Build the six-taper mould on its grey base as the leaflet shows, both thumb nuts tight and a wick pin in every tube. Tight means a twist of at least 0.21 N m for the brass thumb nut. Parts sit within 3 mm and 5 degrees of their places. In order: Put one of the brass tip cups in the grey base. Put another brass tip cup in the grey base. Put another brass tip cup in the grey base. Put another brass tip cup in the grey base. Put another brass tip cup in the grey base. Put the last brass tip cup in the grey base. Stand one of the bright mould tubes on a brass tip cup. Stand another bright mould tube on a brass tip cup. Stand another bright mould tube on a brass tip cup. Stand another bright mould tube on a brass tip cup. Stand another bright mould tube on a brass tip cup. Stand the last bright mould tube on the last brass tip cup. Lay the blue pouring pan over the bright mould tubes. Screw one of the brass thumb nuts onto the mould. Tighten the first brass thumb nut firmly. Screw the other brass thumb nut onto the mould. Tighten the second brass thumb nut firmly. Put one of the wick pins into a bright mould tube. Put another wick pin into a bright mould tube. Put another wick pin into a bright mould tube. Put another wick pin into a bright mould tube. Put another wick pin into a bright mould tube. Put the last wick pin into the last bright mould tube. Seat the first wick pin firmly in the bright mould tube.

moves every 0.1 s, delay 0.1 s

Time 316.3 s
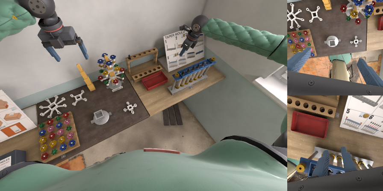C559 R560643427485598513563499578028e657579332 L422594359500600500599500511110e318564291

R444501509500516500500
R444502509500516500500e456513536
R445501509501516500500e455511534
R445500510501516500500e451512533
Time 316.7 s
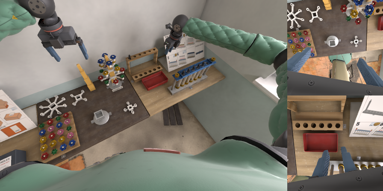C559 R534645432488598517581500559028e642583346 L422595359500600500599500511110e319564291

R445499510500516500500e449512532
R446499509500516500500e447511530
R445500509501517500500e445511528
R446501510501517500500e443511526
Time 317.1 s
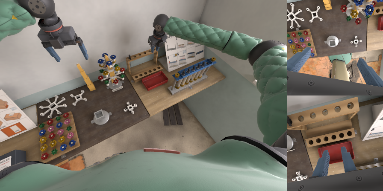C559 R514645436492598519591499541028e622588358 L422595359500600500599500511110e319564291

R447502510500516501500e442510523
R447503509500516501500e440510521
R448505509501515500500e439510518
R450509509501515500500e438510515
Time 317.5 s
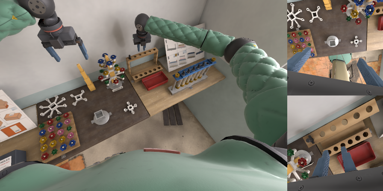C559 R491647441497598520598500517028e600591366 L423595359500600500599500511110e319564291

R457514508501514500500
R468520505500513500500
R482521502500509500500
R494516501
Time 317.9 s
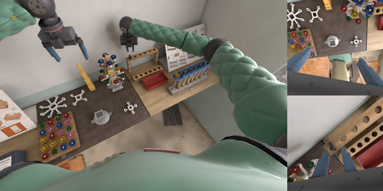C559 R475654444501598520600499498028e584596368 L423595359500600500599500511110e320564291

R501509500501501501500
R503503499
hold
hold
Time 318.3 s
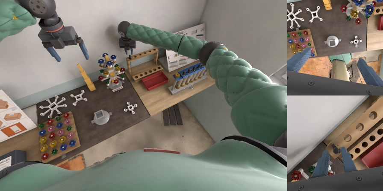C559 R474658444501598521600500496028e583597368 L423595359500600500599500511110e320564291

hold
hold
hold
R503499499
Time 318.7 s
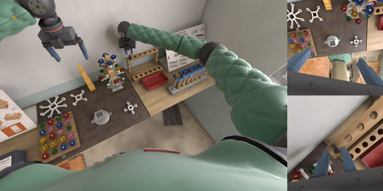C559 R474658445501598521600500496028e583597368 L423595359500600500599500511110e320564291

R504499499
hold
hold
hold
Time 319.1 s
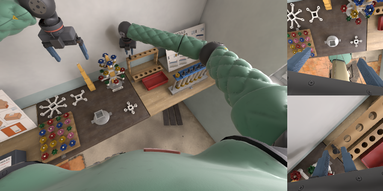C559 R474658445501598521600500496028e583597368 L423595359500600500599500511110e320564291

R500506498
R500513498
R501516498
R502512499
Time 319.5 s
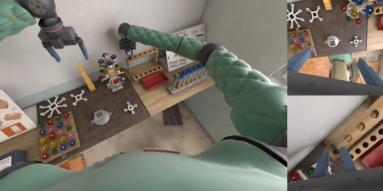C559 R474663444501598521600500496028e583600367 L423595359500600500599500511110e320564291

R502507499e491502501
hold
hold
R501498499500500500472
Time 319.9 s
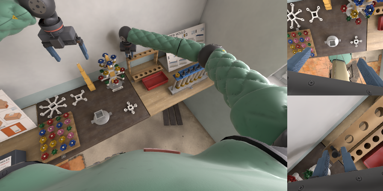C559 R474665444501598521600500496028e583600367 L423594359500600500599500511110e320564291

R501498499
hold
hold
hold
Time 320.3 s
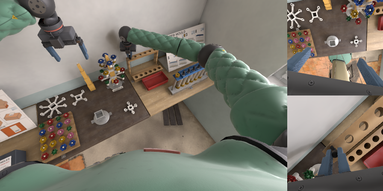C559 R474665444501598521600500496013e582600367 L423594359500600500599500511110e320564291

hold
R502497499
R501490499
R501479499500499500500
R501463499500495500500
R501451499500490500500e500478508
